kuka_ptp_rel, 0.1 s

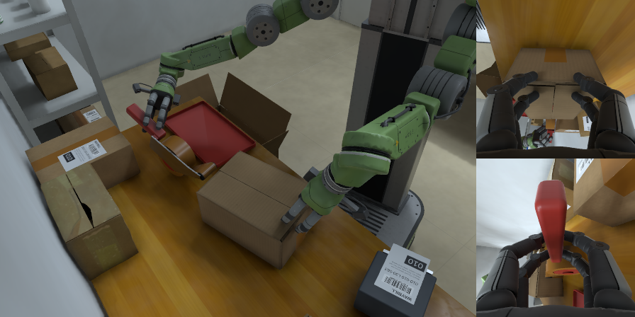R joints 52 7 46 23 108 -94 85, 583 -441 891, 85 48 -22, 0 -41 -91, 15, tips 18 -16 146, 18 15 146, -18 16 146, -18 -16 146. L joints -5 16 34 54 69 -125 -124, 589 48 872, 2 -43 -90, 100 4 1, 55, tips 18 35 146, 18 -36 147, -18 -36 147, -18 36 147. Torso joints 709. Base. Camera 1056 298 1536, -54 -49 -69, -62 78 -7

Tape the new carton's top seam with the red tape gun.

R: PTP_REL {A1 -0.04, A2 -0.21, A3 0.19, A4 0.11, A5 -0.02, A6 0.03, A7 0.08}
R: GRIP(0.4)
L: GRIP(55.0)
